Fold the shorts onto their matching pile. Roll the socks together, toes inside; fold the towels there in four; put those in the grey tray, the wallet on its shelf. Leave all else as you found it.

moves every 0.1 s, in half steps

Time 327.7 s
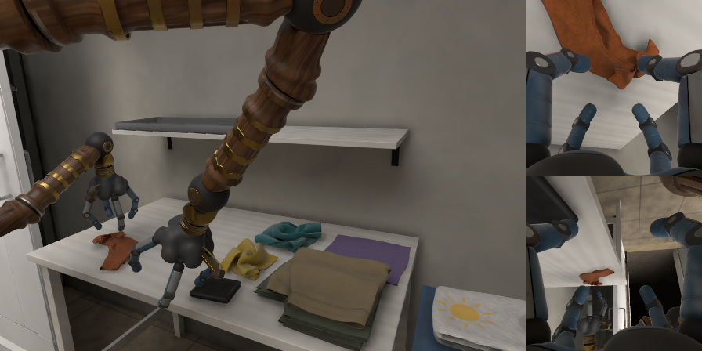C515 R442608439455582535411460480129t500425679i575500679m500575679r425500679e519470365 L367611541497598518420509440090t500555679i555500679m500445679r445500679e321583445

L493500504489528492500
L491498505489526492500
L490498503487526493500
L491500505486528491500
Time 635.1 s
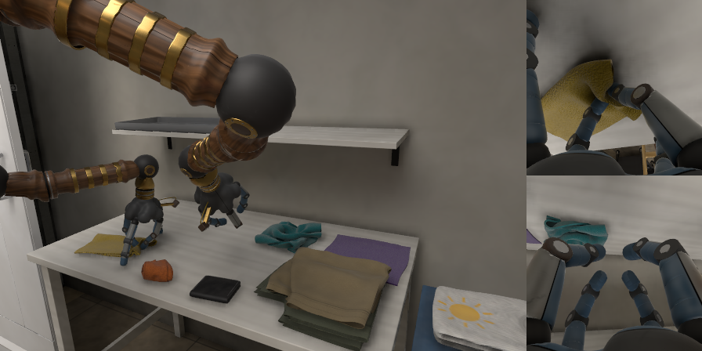C515 R474595502521574564448453571040t500470679i530500679m500530679r470500679e499503369 L394631529484599503597516481005t500500677i622500675m500476677r384500676e320554465

L488482502i497500501
L487480500498500496500i497500501
L487480500498500496500i496500501
L488480502t500489493i497500501
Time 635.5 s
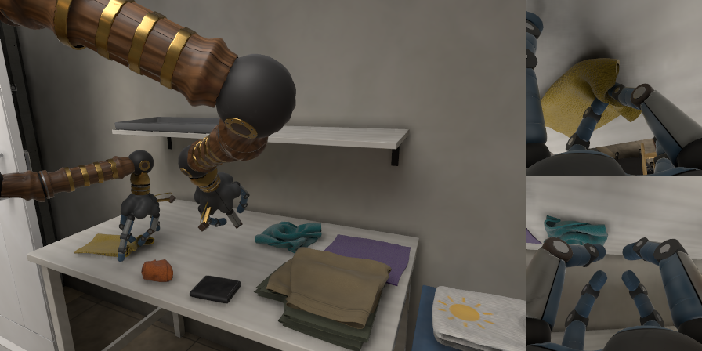C515 R474595502521574564448453571040t500470679i530500679m500530679r470500679e499503369 L391627529488599502597513481005t500501677i617500676m500476677r385500677e318555463

L489480501501500497500
L489482501500500496500
L489484501
L493488499
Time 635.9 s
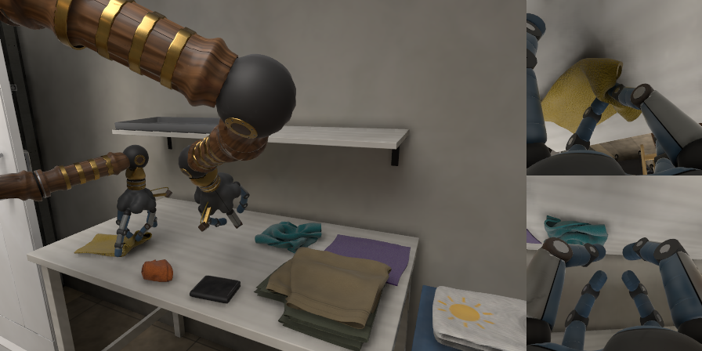C515 R474595502521574564448453571040t500470679i530500679m500530679r470500679e499503369 L389623530490599502598510481005t500501677i616500677m500476677r385500677e316556461

L496490500
hold
hold
hold
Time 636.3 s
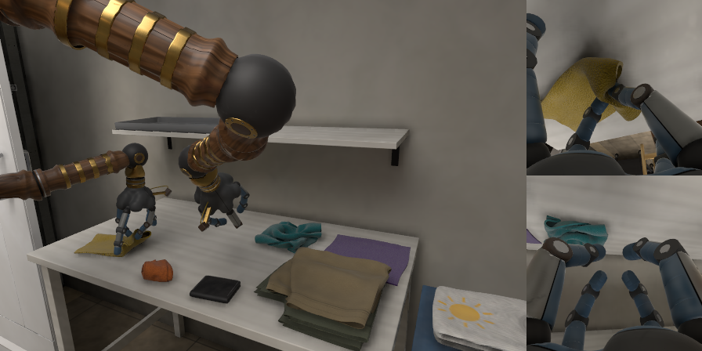C515 R474595502521574564448453571040t500470679i530500679m500530679r470500679e499503369 L389622530490599502598511481005t500501677i616500677m500476677r385500677e316556462

L497498499499500498500
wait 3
L497500499
hold
hold
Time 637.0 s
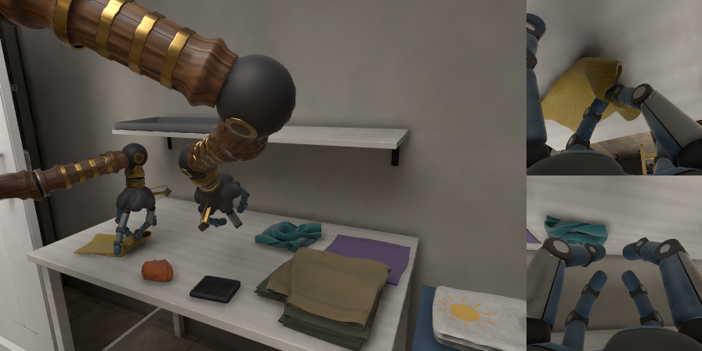C515 R474595502521574564448453571040t500470679i530500679m500530679r470500679e499503369 L389622530490600502598510481005t500501677i616500677m500476677r385500677e316556461

hold
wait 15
L493494499499500498500
L489488501499500494500
L485484501498500492500
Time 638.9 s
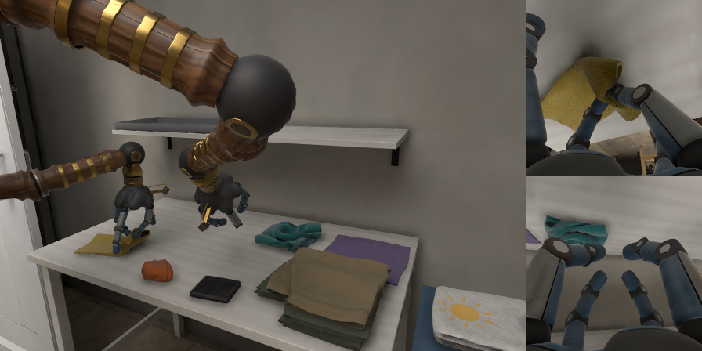C515 R474595502521574564448453571040t500470679i530500679m500530679r470500679e499503369 L388620530493600501598507481005t500501677i616500677m500476677r385500677e314557461

L482480500499500489500
L480480501498500488500
L479480502495500487500
L475482504495500487500
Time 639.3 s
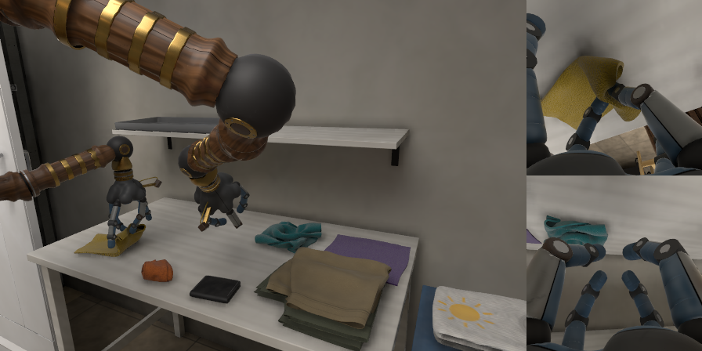C515 R474595502521574564448453571040t500470679i530500679m500530679r470500679e499503369 L384616531503600499598497480005t500501677i616500677m500477676r385500677e310559457

L475484504497500486500
L473486505497498486500
L474490502496500484500
L473490505496500484500
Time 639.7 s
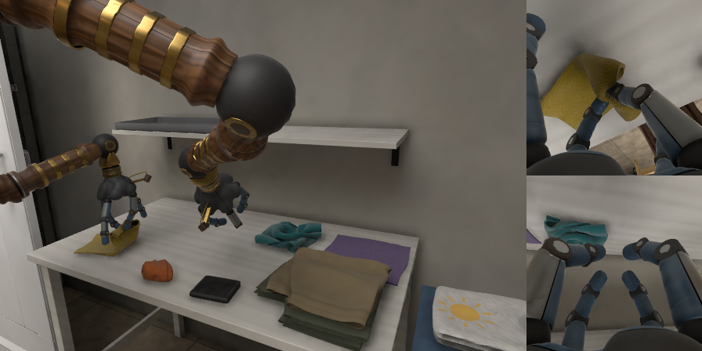C515 R474595502521574564448453571040t500470679i530500679m500530679r470500679e499503369 L379613532514599497597485481005t500501677i616500677m500477676r385500677e306560453

L471490504496500484500
L471492504497500486500
L472494506499500485500
L471496504496500484500
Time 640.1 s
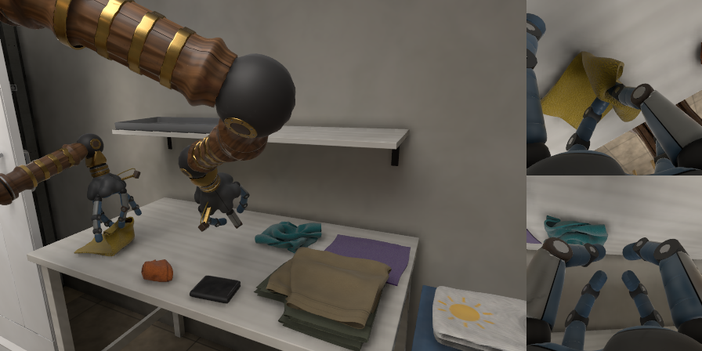C515 R474595502521574564448453571040t500470679i530500679m500530679r470500679e499503369 L374612533526596495595474481005t500501677i616500677m500477676r385500677e302562449

L471496504496500484500
L471498504496500484500
L471500504496498484500
L472504506497498481500
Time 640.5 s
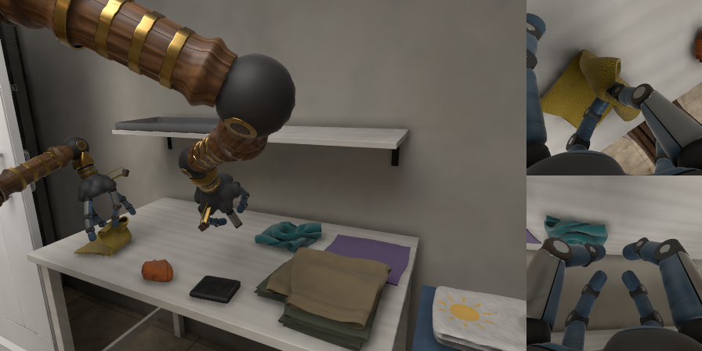C515 R474595502521574564448453571040t500470679i530500679m500530679r470500679e499503369 L368612534538592492591462483005t500501677i616500677m500477676r385500677e299563446

L471506504497500481500
L472510503496500484500
L473510505496500484500
L472512503498500483500
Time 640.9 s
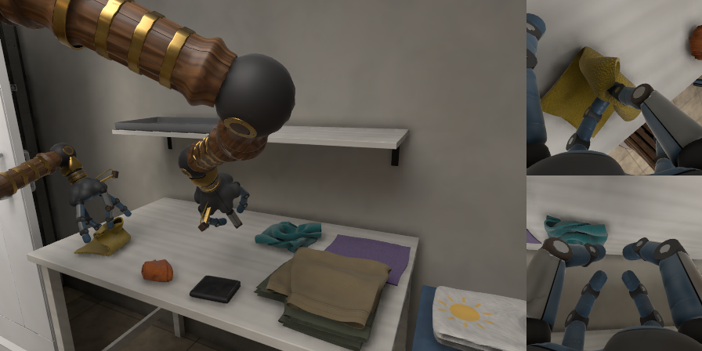C515 R474595502521574564448453571040t500470679i530500679m500530679r470500679e499503369 L363614535549586490585450484004t500502677i616500677m500478676r385500677e297563443

L472514503498500483500
L474514502496500484500
L475514504496500484500
L475514504498500483500
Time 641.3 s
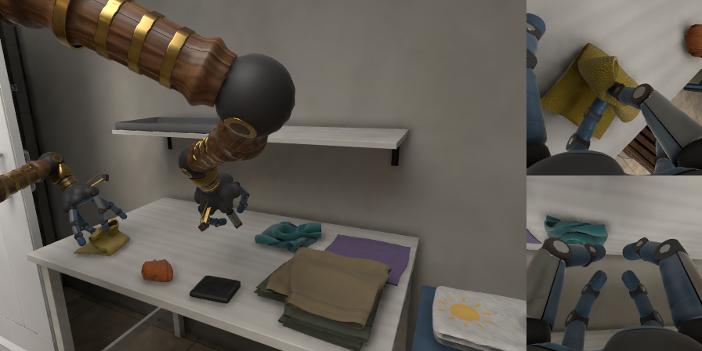C515 R474595502521574564448453571040t500470679i530500679m500530679r470500679e499503369 L358617536559579488578439485004t500502678i616500677m500478676r385500677e295564442

L477516503499500485500
L477518503498498488500
L479518502496498488500
L480518501498500488500
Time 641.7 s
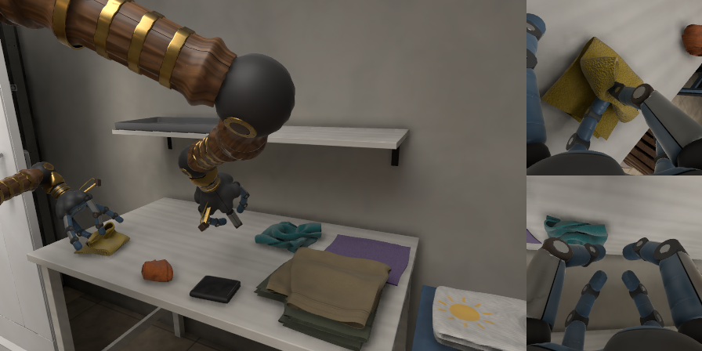C515 R474595502521574564448453571040t500470679i530500679m500530679r470500679e499503369 L354621536567573487572432487004t500502678i616500677m500478676r385500677e294564442

L481518503499500489500
L483518502497500490500
L485516501498500492500
L488512499499500494500
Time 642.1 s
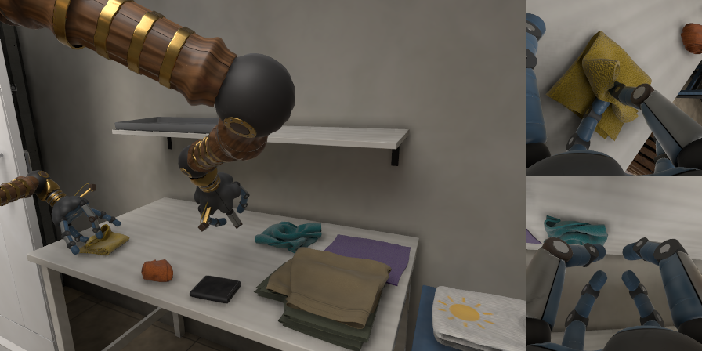C515 R474595502521574564448453571040t500470679i530500679m500530679r470500679e499503369 L351625537572568486567426487004t500502678i616500677m500478675r385500677e293563444

L491508500500500496500
hold
L497502499
hold
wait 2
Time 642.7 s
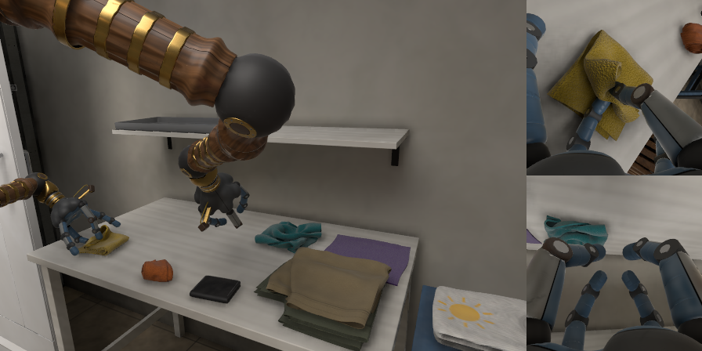C515 R474595502521574564448453571040t500470679i530500679m500530679r470500679e499503369 L351625537573567486566426488004t500502678i616500677m500479675r385500677e293563444

L491504500
L487504500t500496496i505500498m500508496r494500498
L490502498t500521503i516500492m500493500r482500491
L498498496t500535501i522500487m500481503r476500486
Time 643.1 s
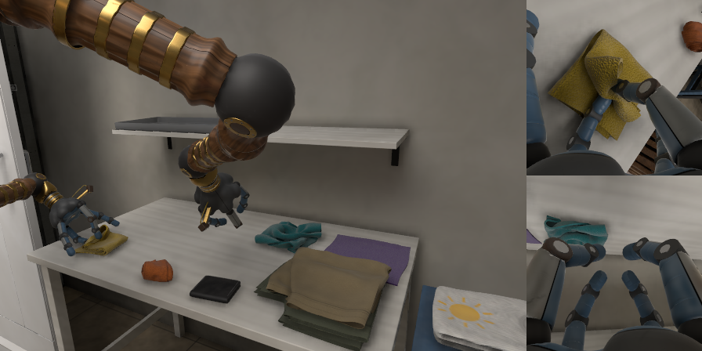C515 R474595502521574564448453571040t500470679i530500679m500530679r470500679e499503369 L349625537573567486566426487014t500514679i626500672m500480674r373500672e293563444

L501496497t500531501m500477505r480500487
L504494498t500521499i515500489m500475506r485500488
L503496496i510500492m500476505
L501498497m500476505
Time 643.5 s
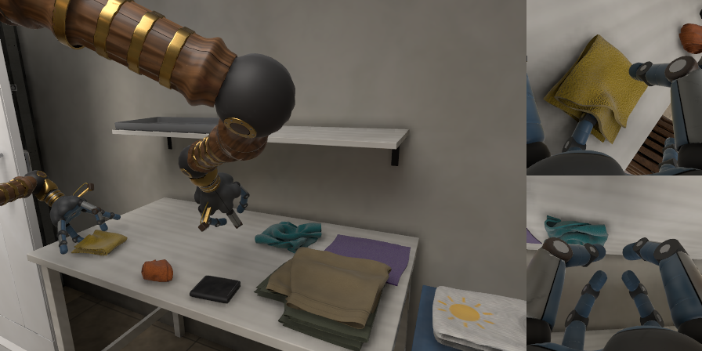C515 R474595502521574564448453571040t500470679i530500679m500530679r470500679e499503369 L351623537573567486566426487056t500541679i645500659m500466677r355500658e293563444

L499500498t500501500i502500498m500478504
L496500497i503500497m500479504
R497498499 L493498499500500500500m500479504
L488496499501500502500
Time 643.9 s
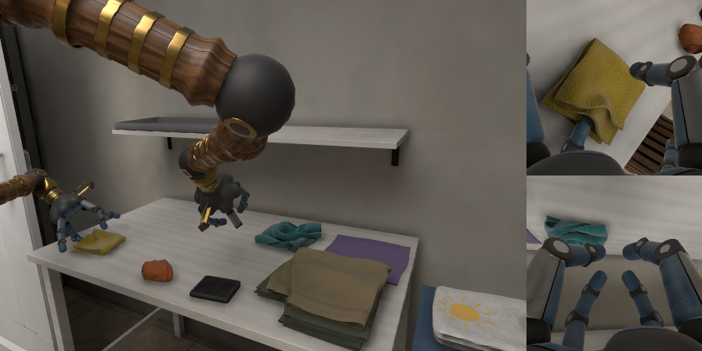C515 R474595502521574564448453571040t500470679i530500679m500530679r470500679e499503369 L350622537572568486567427487066t500542679i644500660m500457679r354500657e293563444

L487494500499500503500m500483503
L487490500499500503500
R497498499 L485486501500500504500m500489502
L482480500500500504500m500494502
